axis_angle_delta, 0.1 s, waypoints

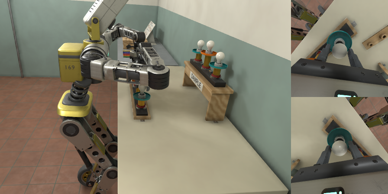R 296 -68 152, 0 0 -100, -83 56 0, 56. L 297 233 152, 0 0 -100, 82 57 0, 56. Base. Camera 153 -1155 618, 13 89 -43, 99 -12 7

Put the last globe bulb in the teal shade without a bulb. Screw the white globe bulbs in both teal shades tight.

right position: -0.1 0.0 0.0; rotation: 0.00 0.00 1.00 28.0; gripper: 3.6
left position: 0.0 0.1 0.0; rotation: 0.00 0.01 1.00 49.5
base: 0.0 0.0 0.0
